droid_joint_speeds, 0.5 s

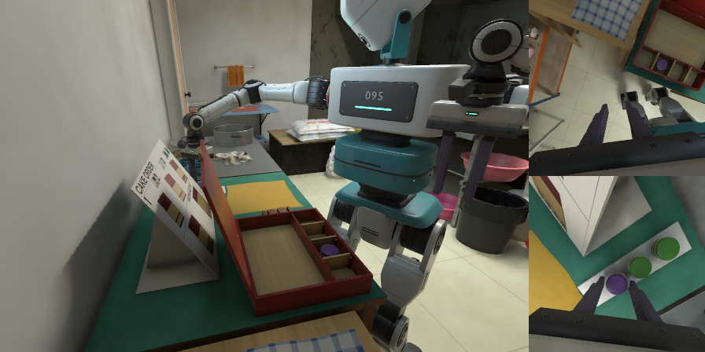R joints 102 87 -119 85 92 -73 -20, 367 -582 819, 0 0 -100, 31 -95 0, 57. L joints 99 66 -70 139 -65 105 -102, 270 240 1029, 0 0 -100, 0 -100 0, 40. Torso joints 345. Base. Camera 854 331 1260, -63 -68 -38, -73 69 -2

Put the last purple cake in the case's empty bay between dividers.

[0.00, 0.00, 0.00, 0.00, 0.00, 0.00, -0.01, 0.69, 0.00, 0.00, 0.00, 0.00, 0.00, 0.00, 0.00, 0.69, 0.000, 0.000, 0.000, 0.000]
